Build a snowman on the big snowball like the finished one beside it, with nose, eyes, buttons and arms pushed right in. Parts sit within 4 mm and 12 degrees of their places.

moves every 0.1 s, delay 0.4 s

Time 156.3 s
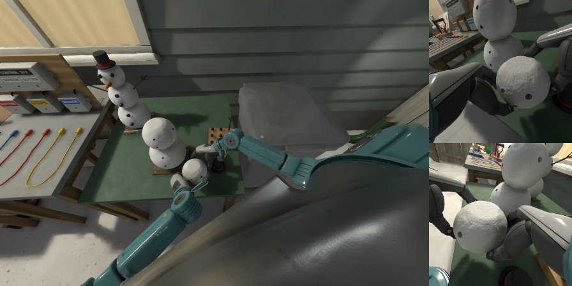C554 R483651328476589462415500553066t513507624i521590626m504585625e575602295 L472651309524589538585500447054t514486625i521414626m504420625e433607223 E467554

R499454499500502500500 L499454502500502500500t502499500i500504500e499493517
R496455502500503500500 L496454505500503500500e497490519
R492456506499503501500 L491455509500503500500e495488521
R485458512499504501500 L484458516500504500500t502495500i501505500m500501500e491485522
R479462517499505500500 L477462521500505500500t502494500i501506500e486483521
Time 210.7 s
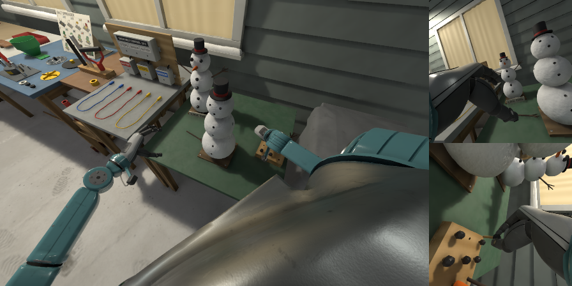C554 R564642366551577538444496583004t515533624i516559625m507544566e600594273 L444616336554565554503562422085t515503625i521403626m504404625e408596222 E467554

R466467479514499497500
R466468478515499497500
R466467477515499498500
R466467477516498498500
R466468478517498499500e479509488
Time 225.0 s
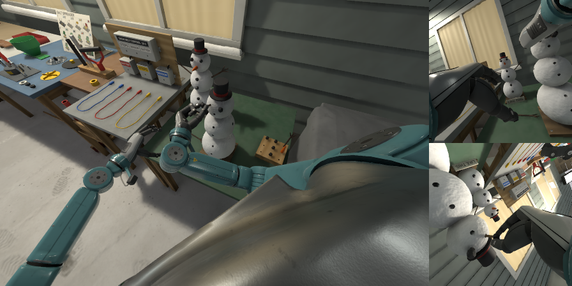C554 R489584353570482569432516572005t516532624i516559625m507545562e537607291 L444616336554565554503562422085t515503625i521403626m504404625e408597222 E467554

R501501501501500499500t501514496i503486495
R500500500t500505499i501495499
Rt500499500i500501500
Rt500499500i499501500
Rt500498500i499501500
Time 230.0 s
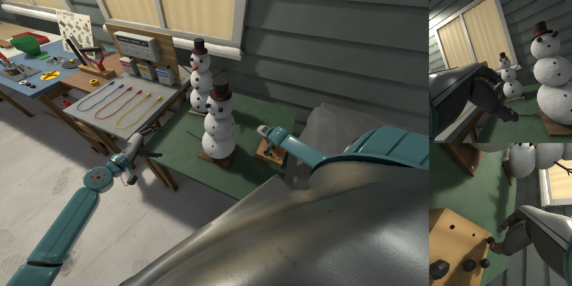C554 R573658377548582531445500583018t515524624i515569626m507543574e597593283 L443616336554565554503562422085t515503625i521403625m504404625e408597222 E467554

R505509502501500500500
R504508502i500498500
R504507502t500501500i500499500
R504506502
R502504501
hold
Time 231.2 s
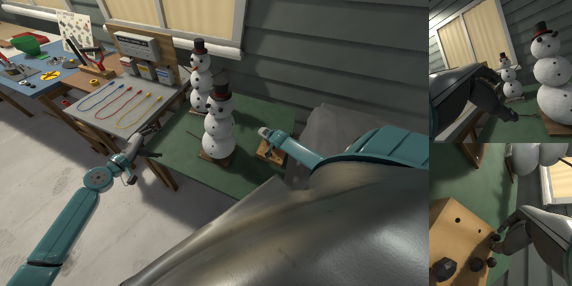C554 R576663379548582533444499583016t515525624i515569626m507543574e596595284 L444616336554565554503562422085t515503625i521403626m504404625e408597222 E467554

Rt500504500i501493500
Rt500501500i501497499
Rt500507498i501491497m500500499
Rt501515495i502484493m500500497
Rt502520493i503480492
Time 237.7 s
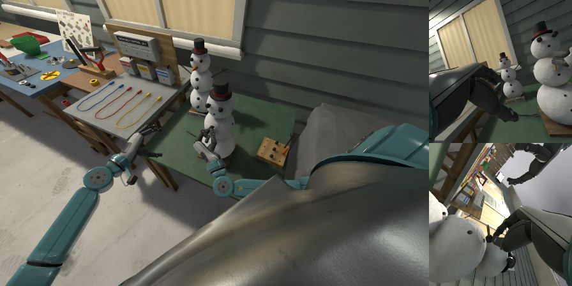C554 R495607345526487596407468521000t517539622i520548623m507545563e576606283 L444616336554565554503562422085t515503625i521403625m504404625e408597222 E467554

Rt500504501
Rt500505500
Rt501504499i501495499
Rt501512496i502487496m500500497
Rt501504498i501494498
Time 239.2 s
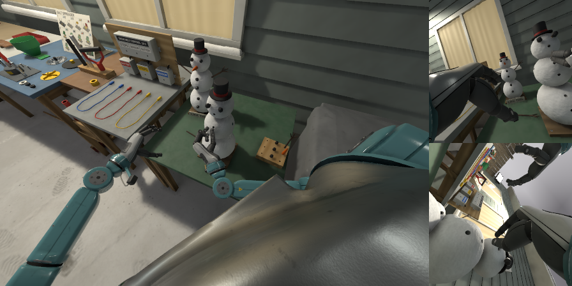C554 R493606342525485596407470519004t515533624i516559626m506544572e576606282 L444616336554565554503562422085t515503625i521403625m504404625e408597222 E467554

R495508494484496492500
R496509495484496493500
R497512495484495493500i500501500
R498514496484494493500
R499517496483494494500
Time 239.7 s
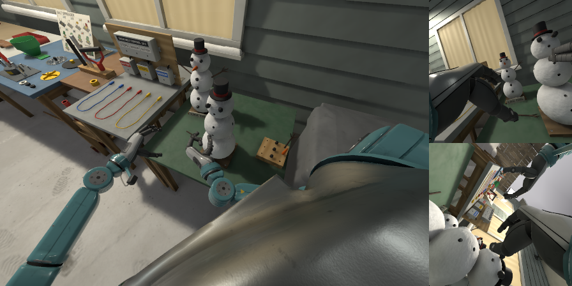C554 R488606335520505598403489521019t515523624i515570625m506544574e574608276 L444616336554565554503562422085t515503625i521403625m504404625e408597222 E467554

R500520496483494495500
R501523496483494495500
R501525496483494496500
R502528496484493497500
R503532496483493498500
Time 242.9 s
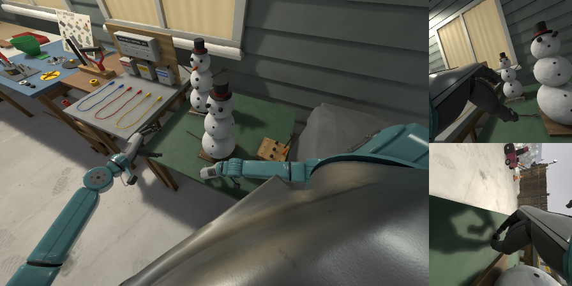C554 R489672331485582555403499474008t516531623i516564624m506544573e581599295 L444616336554565554503562422085t515503625i521403625m504404625e408597222 E467554

Rt500506500i500492500
Rt500505500i500493500
Rt500502499i500496499
Rt501509497i502490496m500500498
R500501500t502516494i503484493m500500497
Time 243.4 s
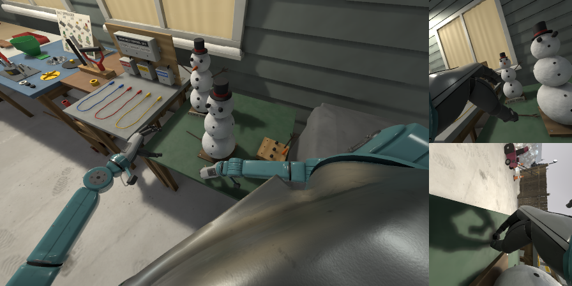C554 R490672331485582555403500474008t515530625i516563626m506544574e581599295 L444616336554565554503562422085t515503625i521403625m504404625e408597222 E467554

Rt502521493i503480492
Rt502520493m500500497
R500495500t502520493m500500497
R500485499500501500500m500500497
R499477499500504501500m500500497
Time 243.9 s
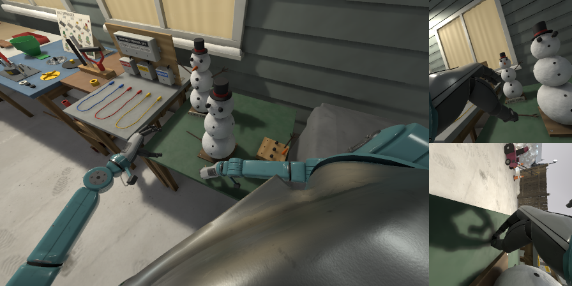C554 R490672331485582555403500474005t515532624i516559626m506544573e581599295 L444616336554565554503562422085t515503625i521403625m504404625e408597222 E467554

R498475499499509503500
R496476498498513505500m500500497
R496479497498516506500
R497482497499517506500m500500497
R498484496500518507500
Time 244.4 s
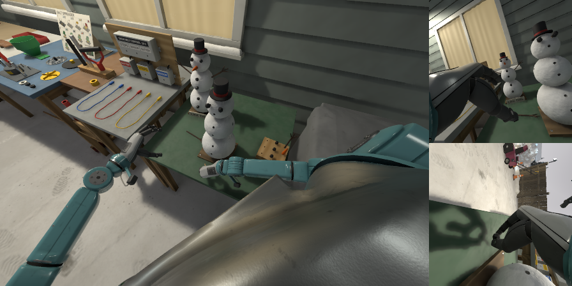C554 R490667331486582555403499476004t515533624i516559625m507544569e583599294 L444616336554565554503562422085t515503625i521403625m504404625e408597222 E467554

R499485496501517507500t503520493m500500497
R499486497501517507500
R499487498501517508500
R500488498501517508500e482505461
R501489499501516508500e483503468
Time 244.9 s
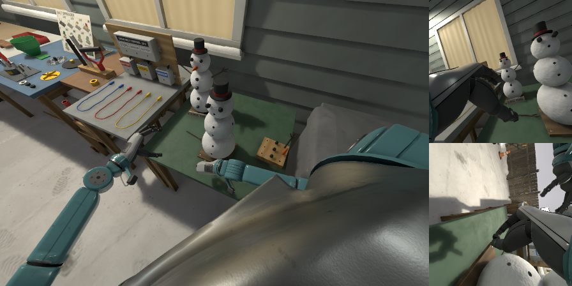C554 R488656330493583556401488505004t515533624i516559625m507544565e581605277 L444616336554565554503562422085t515503625i521403625m504404625e408597222 E467554

R502491501500516508500e484501472
R504494507500514508500e488501483
R506498513501510506500e497501500
R506501514501505503500e503501510
R503501509500502501500e505500511
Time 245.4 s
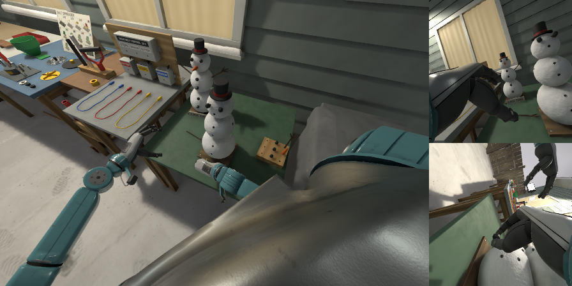C554 R488649329498582558408476531004t515533624i516559625m507544563e573609256 L444616336554565554503562422085t515503625i521403625m504404625e408597222 E467554

R502501503e504500507
hold
R500500500
hold
hold
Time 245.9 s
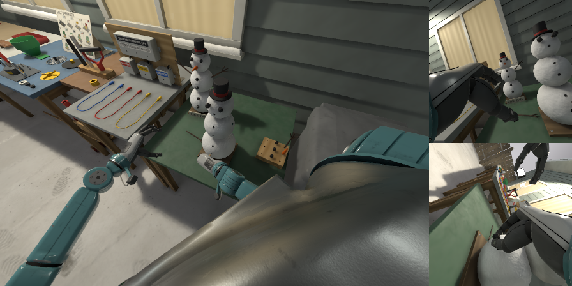C554 R491648333500581558419467548004t515533624i516559625m507544563e571609255 L443616336554565554503562422085t515503625i521403625m504404625e408596222 E467554

hold
R501500503499501500500
R501501505498502500500e501500507
R502501506499502500500e502500508
R502501505
R503502505
R503502507
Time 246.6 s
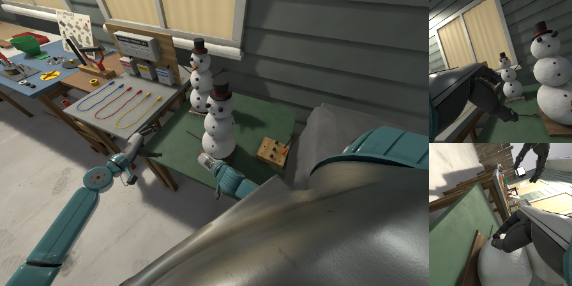C554 R492648334501582557419467549004t515533624i516559625m507544563e572609256 L444616336554565554503562422085t515503625i521403625m504404625e408596222 E467554

R504502509
R504502509
R504503508502500499500
R503504507504500498500
hold
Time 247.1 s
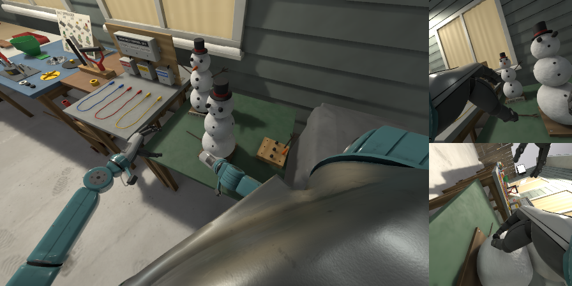C554 R493649338502582557420467550004t515533624i516559625m507544563e572609260 L444616336554565554503562422085t515503625i521403626m504404625e408597222 E467554

Rt502515495i503486495m500501500
Rt501505499i501495499m500501500
Rt500499500i500501500m500499500
Rt500499500i499501500m500499500
Rt500498500i499501500
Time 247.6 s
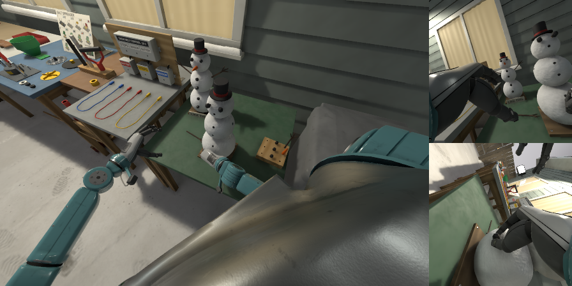C554 R494650341503580560419467549004t515533624i516559625m507544563e572609261 L444616336554565554503562422085t515503625i521403626m504404625e408596222 E467554

Rt500498500i500502500
Rt500495500i500506500m500500502
Rt500493500i500508500
Rt500495500m500499506
Rm499500506
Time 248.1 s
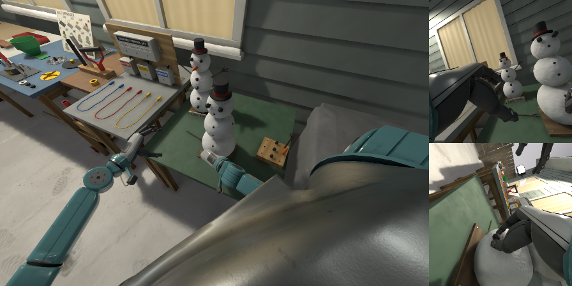C554 R494650341503580560419467549008t515530625i515562626m507544563e572609261 L444616336554565554503562422085t515503625i521403625m504404625e408597222 E467554

Rm499500506
Rm500500505
Ri500500499
hold
Rm500501502
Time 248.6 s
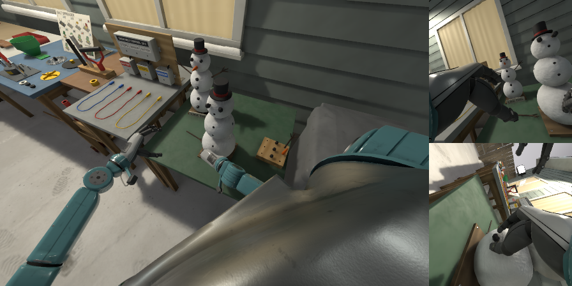C554 R494650341503580560419467549018t515524625i515570626m507543568e572609261 L444616336554565554503562422085t515503625i521403625m504404625e408597222 E467554

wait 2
R498494492
R496488484
R498485478500501499500
R506484478499502498500
R522487485497504495500
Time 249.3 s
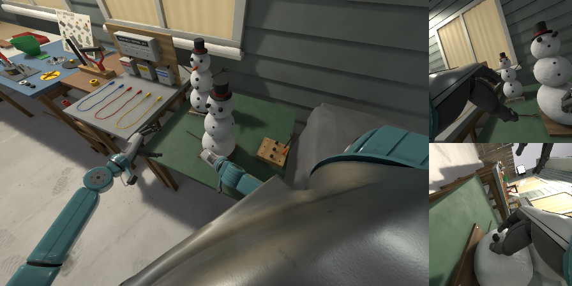C554 R494650341503580560419467549019t515524625i515570625m507544574e572609261 L444616336554565554503562422085t515503625i521403625m504404625e408596222 E467554

R537493493496506493500
R546499502496507493500
R549503507496506493500
R550505511496506493500
R550506512496505494500
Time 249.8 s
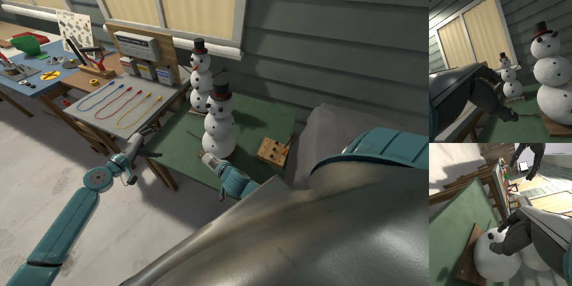C554 R500643331510582557420473553019t515524625i515570625m507544574e575607254 L444616336554565554503562422085t515503625i521403626m504404625e408597222 E467554

R550507513497505495500e530482509
R549507513497505495500
R549508513497505495500
R549508513498504495500
R548509514498504495500
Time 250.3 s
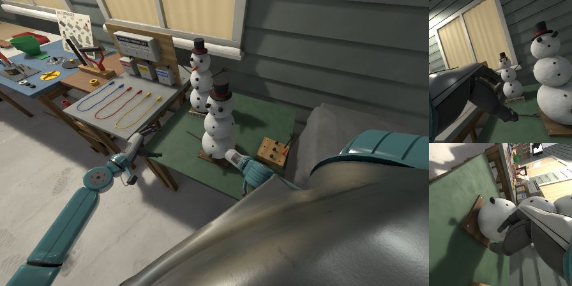C554 R527645335525583549423486563019t515524625i515570625m507544574e590600254 L444616336554565554503562422085t515503625i521403625m504404625e408597222 E467554

R548510514498504495500
R547511514498504496500
R544513513499504496500
R533515512
R521516510500502499500
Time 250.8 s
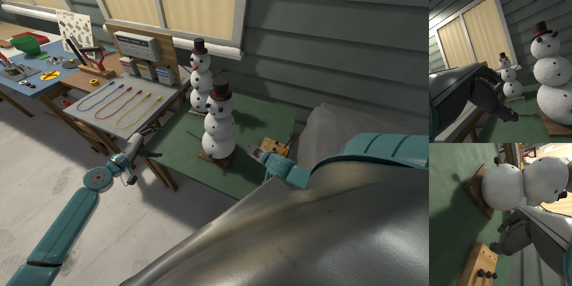C554 R553649342536583543428495569019t515524625i515570625m507544574e604590258 L444616336554565554503562422085t515503625i521403625m504404625e408597222 E467554

R511512506
R504506503
hold
hold
hold
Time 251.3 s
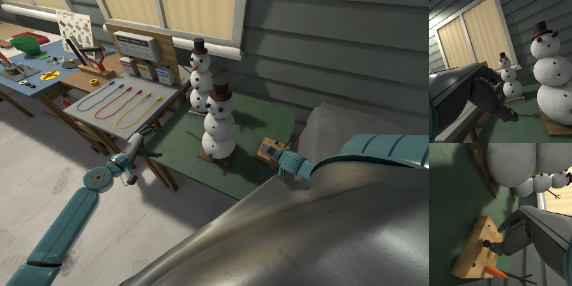C554 R571657348541582540431500573019t515524625i515570625m507544574e608585260 L444616336554565554503562422085t515503625i521403625m504404625e408596222 E467554

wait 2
R495491495
R491483491
R493485490
R499493493
R506507499501500501500
R510518504
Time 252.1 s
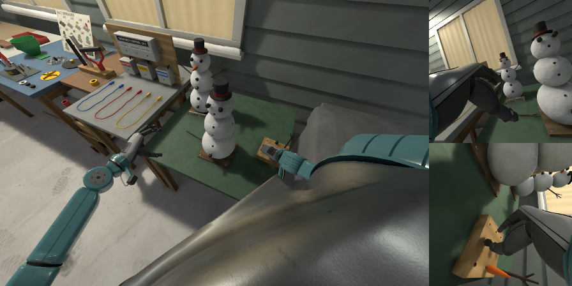C554 R571656348541582540431500573019t515524625i515570625m507544574e608585260 L443616336554565554503562422085t515503625i521403625m504404625e408596222 E467554

R509515505501500501500
R504507503
hold
hold
hold
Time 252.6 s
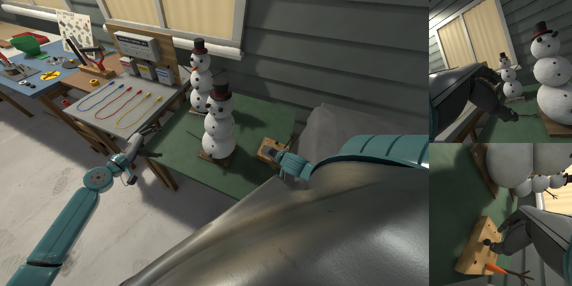C554 R571656346541582540431498573019t515524625i515570625m507544574e608585258 L444616336554565554503562422085t515503625i521403625m504404625e408597222 E467554

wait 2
R502504501501500499500
R505509503i500499500
R505510503501499500500t501505499i500498500m500500499
R503508503t501502500i500499500m500499500
R503506503t500504500i500498500
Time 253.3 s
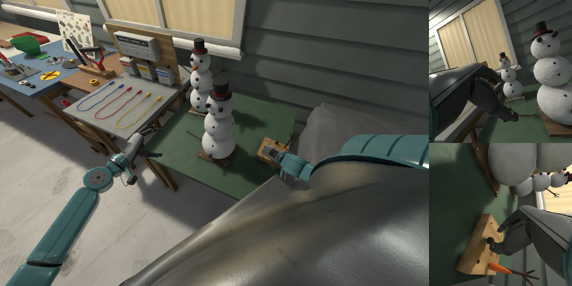C554 R572658347540582541431498573019t515524625i515570625m507544574e608586258 L444616336554565554503562422085t515503625i521403625m504404625e408596222 E467554

R503506503t501509498i501492498m500500498
R502503502t500501500i500499500m499500500
R501501501t500497500
Rt499494501i499504501m500500501
Rt499500501i499500501
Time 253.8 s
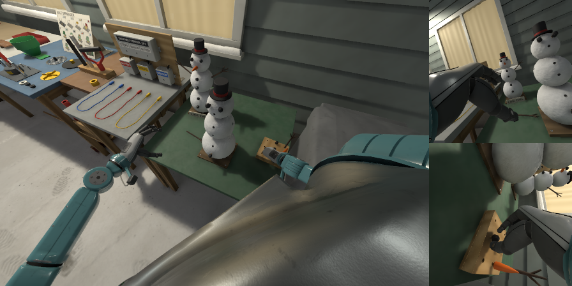C554 R575662348540581542431497572014t515527624i516568625m507543574e606588258 L444616336554565554503562422085t515503625i521403625m504404625e408596222 E467554

Rt500504500i500497500
Rt500506500i500496500
Rt500506500i500494500
hold
Rt500499500i500495500
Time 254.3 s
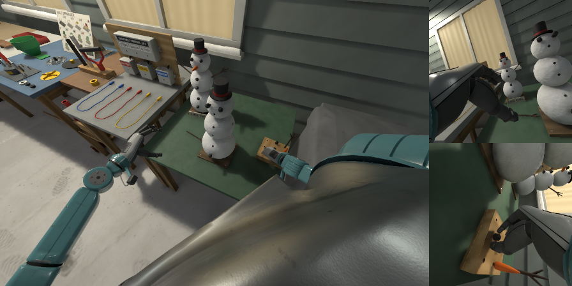C554 R575663349540581542431497572014t515527625i515568626m506543574e606588258 L444616336554565554503562422085t515503625i521403625m504404625e408596222 E467554

hold
Rt501509498i501493498m500500499
Rt502518495i502487496m500500497
Rt502523492i503482493
R500499500m500500497
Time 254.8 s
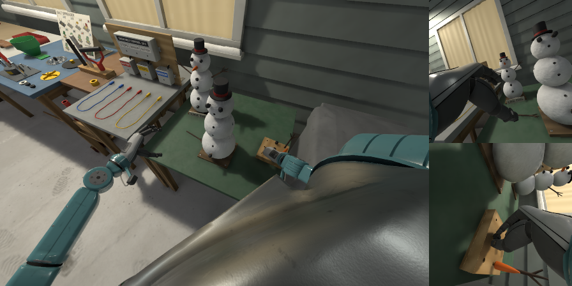C554 R575663349540581542431497572007t515531625i515562626m506543574e606588258 L444616336554565554503562422085t515503625i521403625m504404625e408596222 E467554

R500490500i503481493m500500497
R499480500t502520493m500500497e511487503
R498474500500500499500m500500497e513484504
R495472499501499498500e511486503
R485469498503498495500i504480492m500500497e506493501
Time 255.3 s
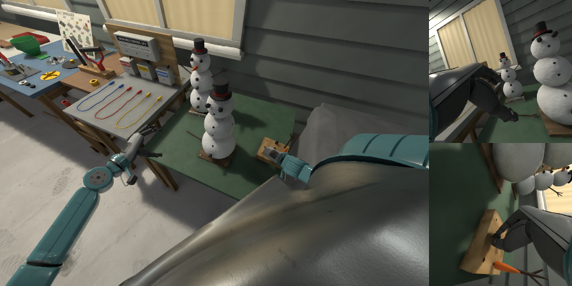C554 R575662349540581542431497572003t515534624i515560625m507544571e606588258 L444616336554565554503562422085t515503625i521403625m504404625e408596222 E467554

R475466496505496492500
R465466494507495489500
R459468492508495489500m500500497
R456470491509496490500
R455472490510495490500
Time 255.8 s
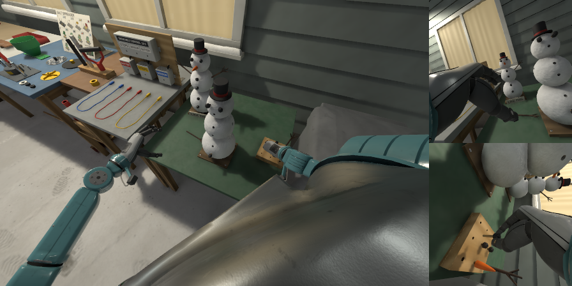C554 R571647348544578546429499570003t515534624i516560626m507544566e611581259 L444616336554565554503562422085t515503625i521403626m504404625e408597222 E467554

R454474489510495491500m500501499
R454475488511495491500
R453475488511495491500
R453476488511495492500e466523502
R453477488511494492500
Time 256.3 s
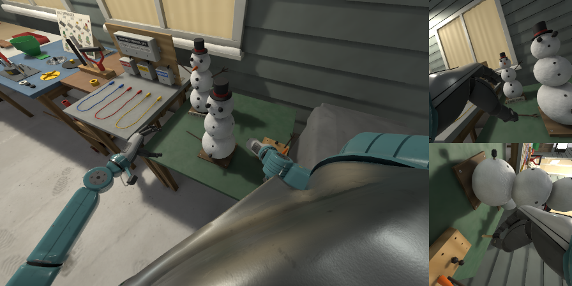C554 R549630344552560561423502564003t515534624i518560626m507544563e603591259 L444616336554565554503562422085t515503625i521403625m504404625e408596222 E467554

R454477488512494492500
R454478489513494492500
R453479490514494492500t503520493
R455481493515494492500
R458483496515493492500e474508513
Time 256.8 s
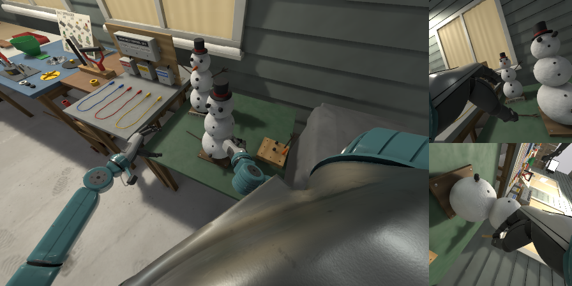C554 R524616338553537576418502557004t515534624i518560626m507545563e585604259 L443616336554565554503562422085t515503625i521403625m504404625e408596222 E467554

R463488502515493493500e482506523
R469493508515494493500e486503524
R483500514511496495500e494501520
R495506516506497497500
R501507512
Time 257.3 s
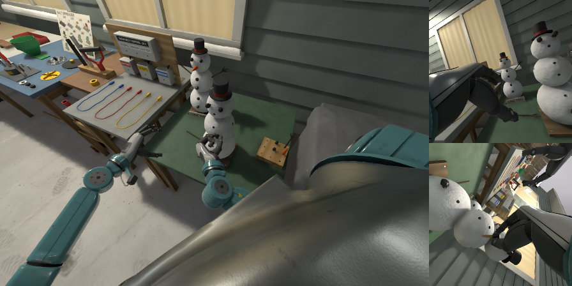C554 R500604335548508588412501548004t516534624i518560626m507545563e567611261 L444616336554565554503562422085t515503625i521403625m504404625e408596222 E467554

Rt504520493
R501501501
hold
hold
hold
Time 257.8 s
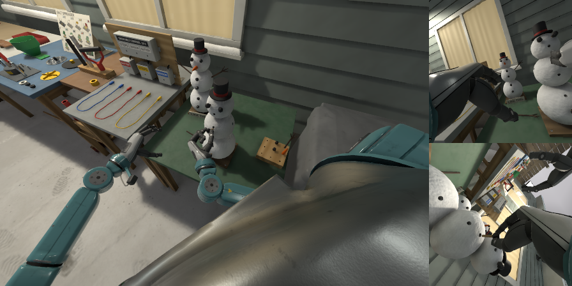C554 R493605341543492590410500543004t516534624i518560626m507545563e564611270 L444616336554565554503562422085t515503625i521403625m504404625e408596222 E467554

hold
R501501501502498501500
R502501502504495501500
R502502502505495501500
R502501503504496501500
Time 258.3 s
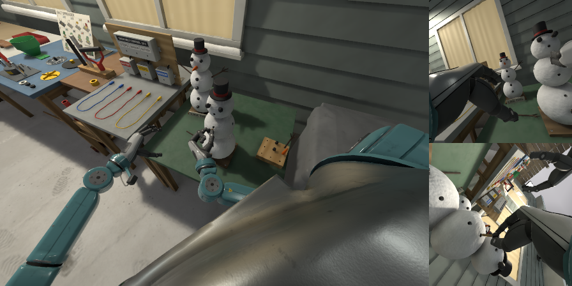C554 R494605341543493590410501543004t517534624i518560626m507545563e564611270 L444616336554565554503562422085t515503625i521403625m504404625e408596222 E467554

R502502504
R503502505
R503503505
R503504506
R503505508
